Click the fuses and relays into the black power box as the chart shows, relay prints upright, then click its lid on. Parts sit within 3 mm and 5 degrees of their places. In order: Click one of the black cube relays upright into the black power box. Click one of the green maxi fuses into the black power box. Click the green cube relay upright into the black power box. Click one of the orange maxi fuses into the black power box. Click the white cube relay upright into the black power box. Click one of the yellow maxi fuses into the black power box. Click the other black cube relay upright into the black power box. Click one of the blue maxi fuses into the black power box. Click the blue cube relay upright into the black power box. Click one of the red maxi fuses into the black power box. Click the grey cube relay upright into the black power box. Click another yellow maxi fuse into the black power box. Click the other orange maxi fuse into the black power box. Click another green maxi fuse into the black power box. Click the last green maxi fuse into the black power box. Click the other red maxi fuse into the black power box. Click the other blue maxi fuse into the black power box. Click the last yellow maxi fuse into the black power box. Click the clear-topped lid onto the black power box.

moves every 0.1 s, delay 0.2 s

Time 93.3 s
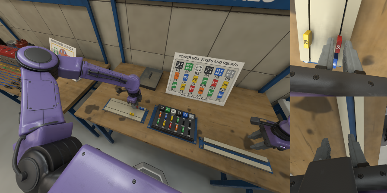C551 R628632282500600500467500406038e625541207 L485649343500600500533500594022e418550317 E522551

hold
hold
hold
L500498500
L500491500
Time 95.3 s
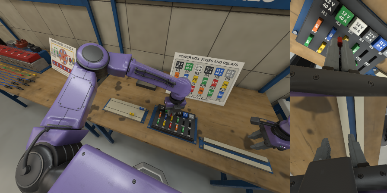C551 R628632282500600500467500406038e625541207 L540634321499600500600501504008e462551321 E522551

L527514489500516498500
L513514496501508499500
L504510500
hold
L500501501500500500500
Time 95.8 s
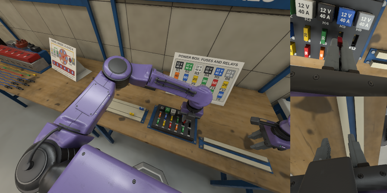C551 R628632282500600500467500406038e624541207 L558639313500600500595500467008e477559318 E522551

hold
L499500500
L499501500
L500506500
L501511500
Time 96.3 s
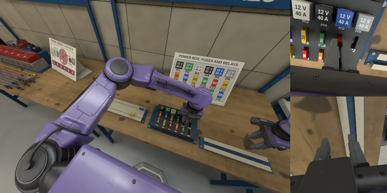C551 R628632282500600500467500406038e625541207 L558640314500600500594500467008e478560318 E522551

L501514499
L500514499
L500515499
L499517500
L499514500e501512502
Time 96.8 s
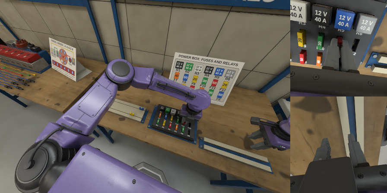C551 R628632282500600500467500406038e625541207 L558644313500600500594500467008e479562318 E522551

Le500510502
L499504500
L499500500
L499499500
hold
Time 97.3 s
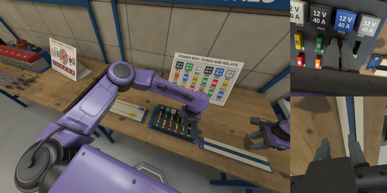C551 R628632283500600500467500406038e625541207 L559646314500600500594500467008e479564319 E522551

hold
hold
L499499500500500500514
hold
hold
L500499500
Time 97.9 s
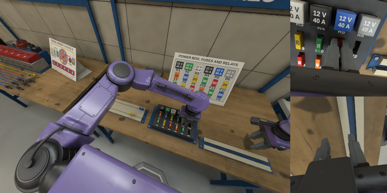C551 R628632282500600500467500406038e625541207 L558646313500600500594500467013e479564319 E522551

L500495501
L499486501500499500500
L487481506500490500500
L468480513500477500500
L449485522500464500500e454474511
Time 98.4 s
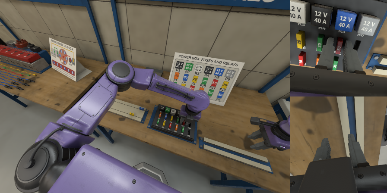C551 R628632282500600500467500406038e625541207 L558644314500600500594500467022e478563319 E522551

L438491526500457500500e445474510
L434496528499454500500e442477507
L433499528499453500500e443479503
L433500528499452501500e444482499
L433501528499452501500e445484496
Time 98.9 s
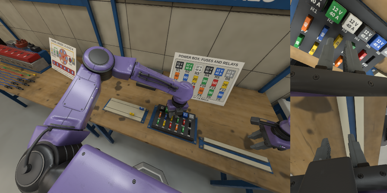C551 R628632282500600500467500406038e625541207 L539638322501600501599499514022e461552322 E522551

L433501528500453501500e447487492
L434502528500453501500e448489490
L438506526500456501500e454493489
L446513522499462501500e463499492
L460518516499472501500e476504496
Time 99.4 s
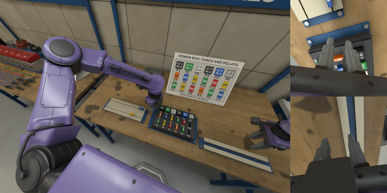C551 R628632282500600500467500406038e625541207 L511638333501600501567499575022e436545320 E522551

L477520510500483501500
L490516504
hold
L499503500
hold
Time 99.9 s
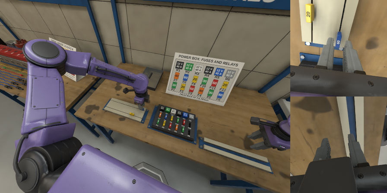C551 R628632282500600500467500406038e625541207 L495645340500600500533500594022e426546318 E522551

hold
hold
L501508500
L501515500
L501516500
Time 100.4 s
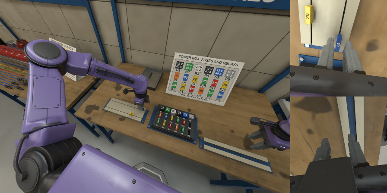C551 R628632282500600500467500406038e625541207 L495646340500600500533500594022e427546318 E522551

L500510500
hold
L500501499500500500478
L500500499
hold
